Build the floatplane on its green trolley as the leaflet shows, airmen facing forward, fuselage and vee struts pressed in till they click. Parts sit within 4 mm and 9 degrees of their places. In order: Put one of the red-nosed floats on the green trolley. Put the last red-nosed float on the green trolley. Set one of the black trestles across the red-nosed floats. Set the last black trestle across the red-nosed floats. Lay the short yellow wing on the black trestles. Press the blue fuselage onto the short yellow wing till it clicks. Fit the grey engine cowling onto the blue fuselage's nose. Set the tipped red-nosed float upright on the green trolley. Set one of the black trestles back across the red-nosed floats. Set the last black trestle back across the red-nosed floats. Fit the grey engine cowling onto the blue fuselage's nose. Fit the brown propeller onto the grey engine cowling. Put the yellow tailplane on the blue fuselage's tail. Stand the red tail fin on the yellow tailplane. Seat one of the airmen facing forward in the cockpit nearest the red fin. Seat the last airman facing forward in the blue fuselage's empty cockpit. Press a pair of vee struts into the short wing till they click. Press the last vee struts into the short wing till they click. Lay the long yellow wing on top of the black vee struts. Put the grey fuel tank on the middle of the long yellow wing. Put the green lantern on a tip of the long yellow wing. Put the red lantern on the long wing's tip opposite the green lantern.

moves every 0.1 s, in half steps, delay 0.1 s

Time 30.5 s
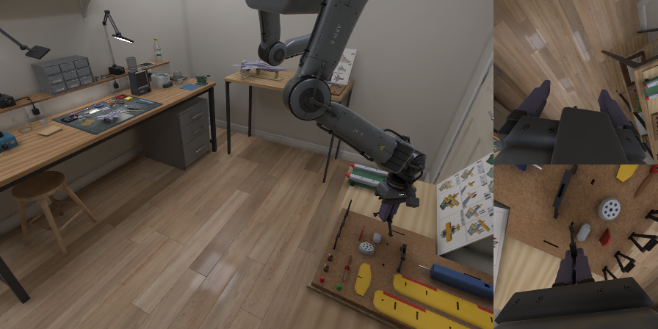C533 R614654415500600500402500480009e537554408 L600600610500600500538500408094e529558558

R512498569502440501500
R512498569502438501500
R512498569500438500500
R514498570500440500500
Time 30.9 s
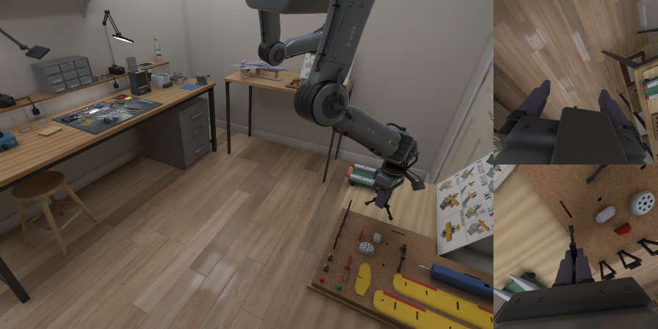C533 R617654432500600500427500432009e548555399 L600600609500600500538500408094e529558558

R514498570500440500500
R512498569502440501500e552508504
R512498569502438501500e551508510
R512498569500438500500e556508513
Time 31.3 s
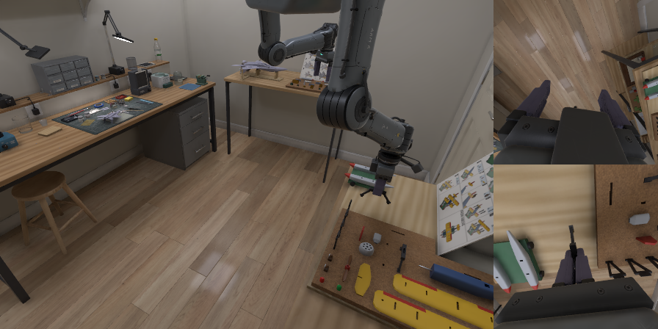C533 R619654445500600500460500408009e557556398 L600600609500600500538500408094e529558558

R512498569500440500500
R514498570502440501500
R514498570502440501500
R512498569500438500500
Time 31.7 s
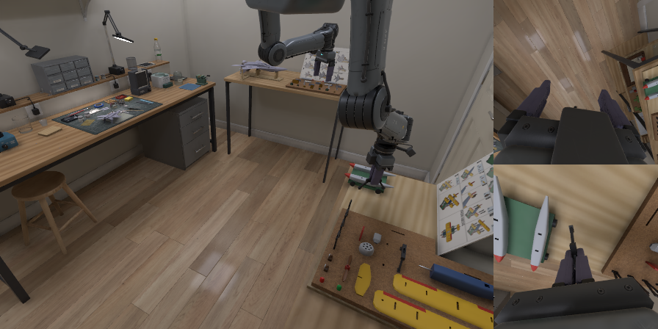C533 R622653461500600500507500400009e570557402 L600600610500600500538500408094e529558558

R511498571500438500500
R512498569502440501500e551500546
R512498569502440501500e549498549
R512498569500440500500e552494553
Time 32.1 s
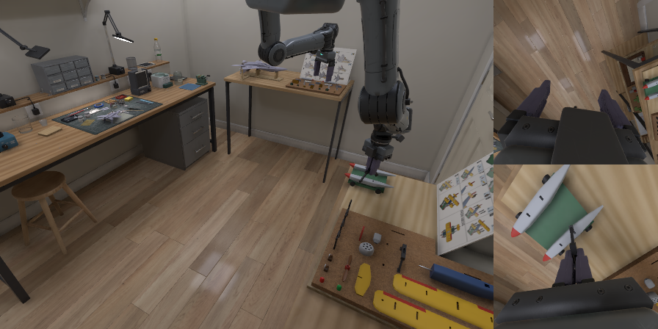C533 R625653478500600500557500418009e586557413 L600600610500600500538500408094e529558558

R512498564500444500500
R511502550500456500500
R507508535500468500500
R503512520500482500500
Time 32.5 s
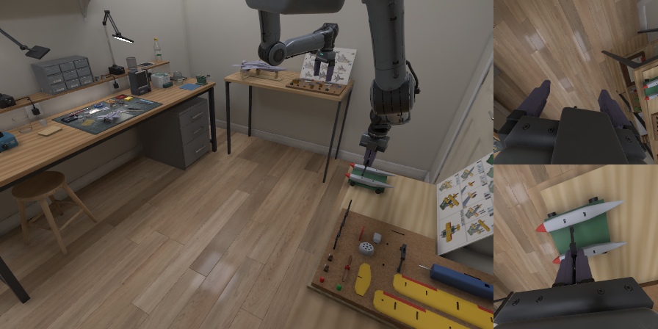C533 R628653490500600500582500443009e594556422 L600599610500600500538500408094e529558558

R500512509
R499508502
R498504499500500500500
R500500500
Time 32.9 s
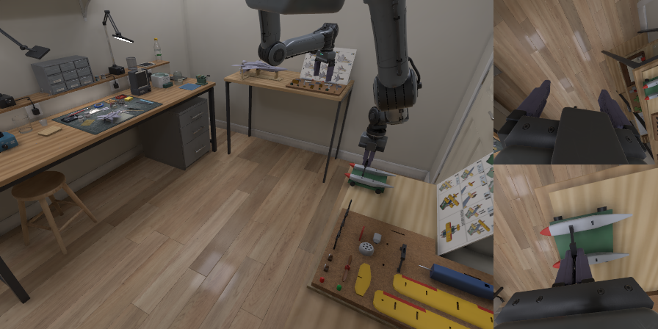C533 R628656493500600500587500450009e597555426 L600600610500600500538500408094e529558558

hold
hold
R500504500
R500508500502498501500
R500510500
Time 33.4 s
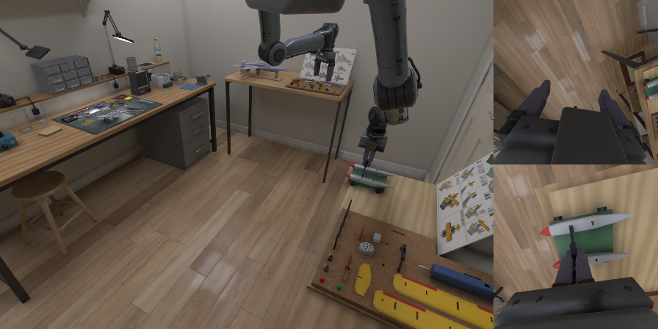C533 R628656493500600500587500450009e597555426 L600600610500600500538500408094e529558558

R501510498
R500510500
R500510500
R500506500
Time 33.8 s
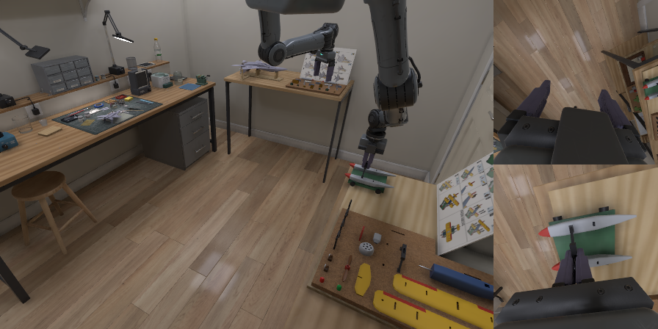C533 R628658492500600501587501451009e597555427 L600600609500600500538500408094e529558558

hold
hold
R500500500500500500513
hold
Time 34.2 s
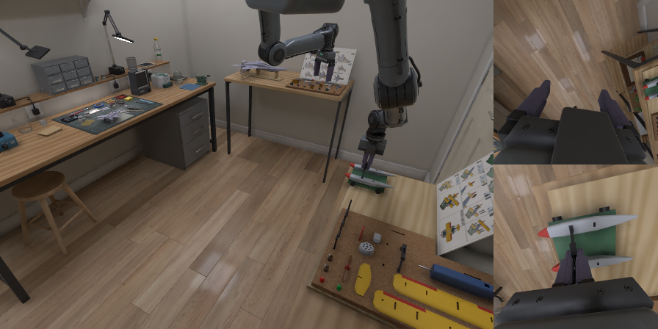C533 R628659492500600500587500451009e597554427 L600600609500600500538500408094e529558558

hold
hold
hold
hold
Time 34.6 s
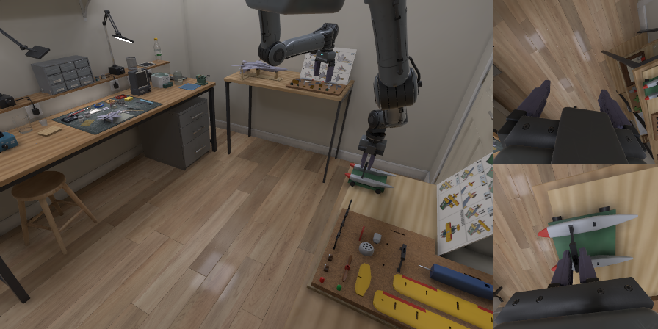C533 R628659492500600500587501451022e597554427 L600600609500600500538500408094e529558558

hold
hold
R500482500
R501464498500502500500
R500464487500512500500
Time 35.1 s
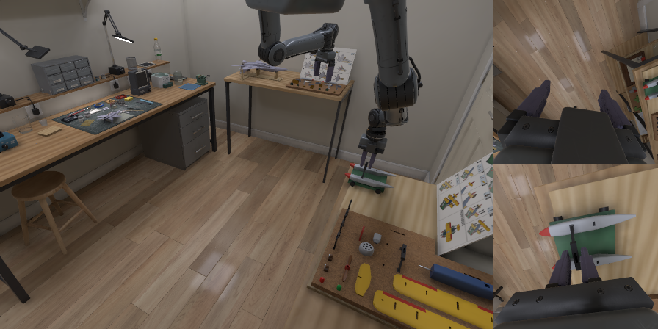C533 R628656493500600501587501451022e597555426 L600600610500600500538500408094e529558558

R497472471500524500500
R493486452500540500500e457512456
R495498435500554500500
R492504427499560502500
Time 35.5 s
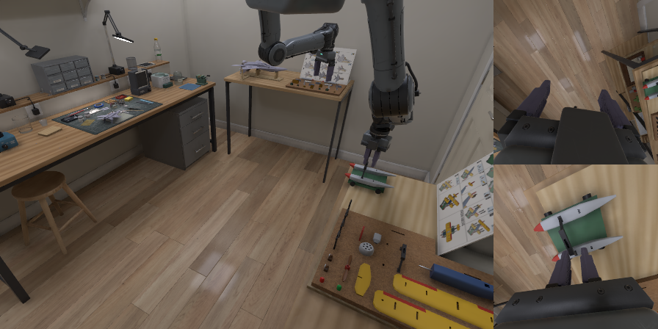C533 R627651485500600501573501431022e591556418 L600599610500600500538500408094e529558558

R495504426500562500500
R494504428500564500500
R490506426498564499500e441502461
R492504427498562499500e438500467
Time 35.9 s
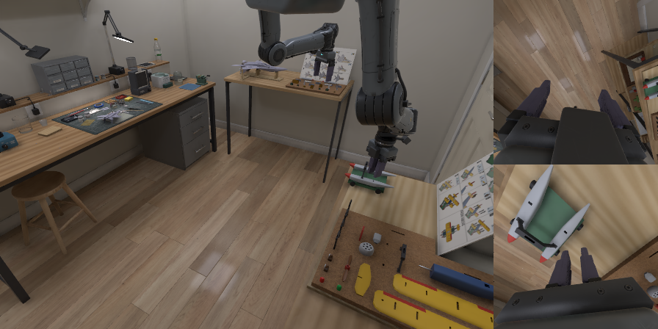C533 R626652468500600501532501405022e580557407 L600600609500600500538500408094e529558558

R492504427500562500500
R494504428500562500500
R494504428500562500500
R492504427500562500500
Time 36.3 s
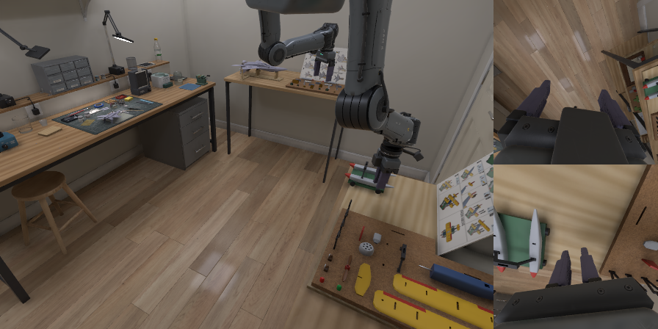C533 R624653449500600501478501403022e564557399 L600600610500600500538500408094e529558558

R493504425500562500500e443496498
R493504425498562499500e445496506
R491504428498562499500
R494504428500562500500
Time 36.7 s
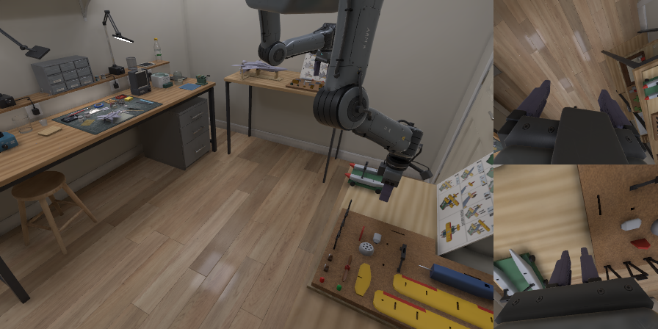C533 R622653435500600500440500420022e554556399 L600599610500600500538500408094e529558558

R495504426500562500500
R492504427499562502500
R492504427499564502500
R492504427498562499500e477502533
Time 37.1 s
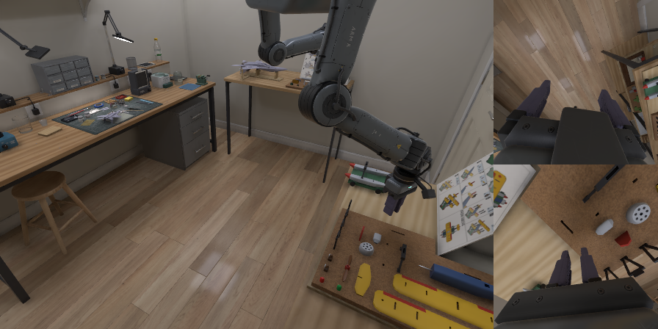C533 R621654418499600501409500458022e546555403 L600600609500600500538500408094e529558558

R495504426498562499500
R494504428500562500500
R495502426498562499500
R492504427498562499500
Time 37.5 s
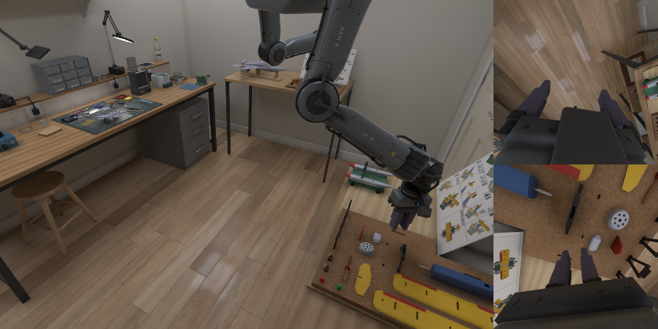C533 R619655402500600501400500506022e543556411 L600600610500600500538500408094e529558558

R494504432500558500500
R497506445500546500500
R497508461499534502500
R497512479499520502500
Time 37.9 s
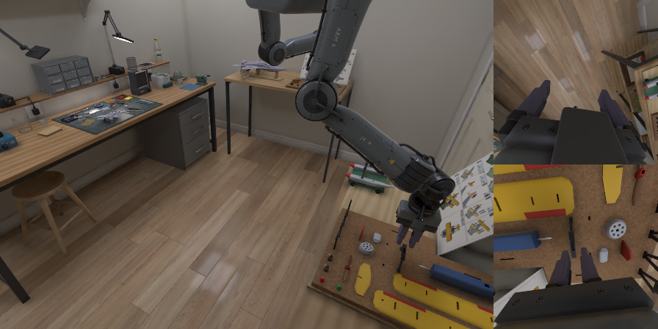C533 R618657388500600501410500545022e545558416 L600600609500600500538500408094e529558558

R500512491498508499500
hold
hold
hold
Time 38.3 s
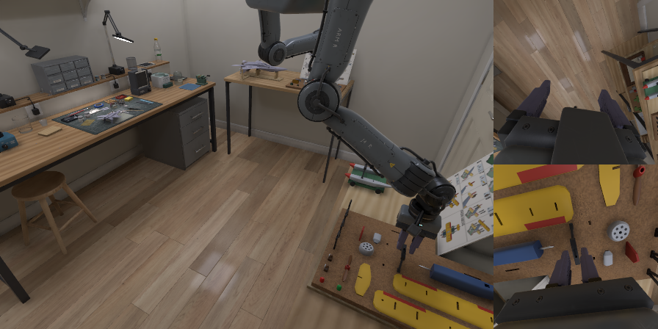C533 R618658386500600500414500550022e547558415 L600600609500600500538500408094e529558558

R501516498
R501530498
R502528501
R501520503
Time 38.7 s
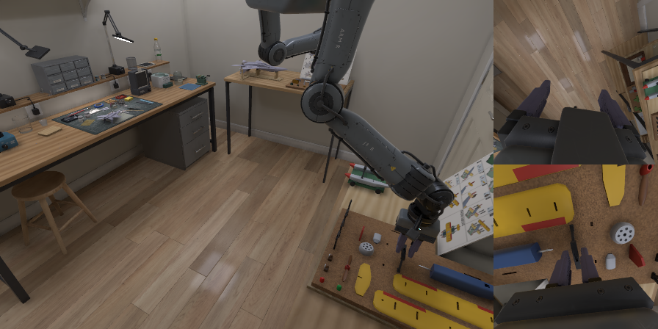C533 R618663386500600500414500550022e548558414 L600600609500600500538500408094e529558558

R500510500
Re502502505
hold
R501500503500500500478
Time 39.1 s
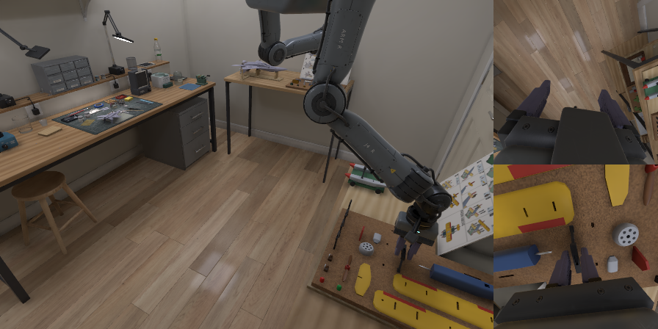C533 R618664386500600500413500550022e550558414 L600600609500600500538500408094e529558558

hold
hold
hold
hold
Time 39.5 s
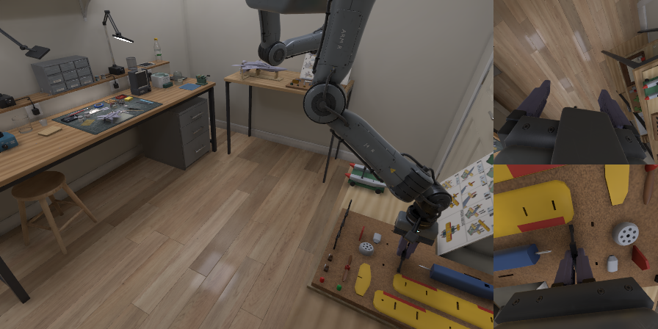C533 R618664386500600500413500550009e550558414 L600600610500600500538500408094e529558558

hold
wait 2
R500482500500498500500
R500464504500494500500
R503458520500482500500
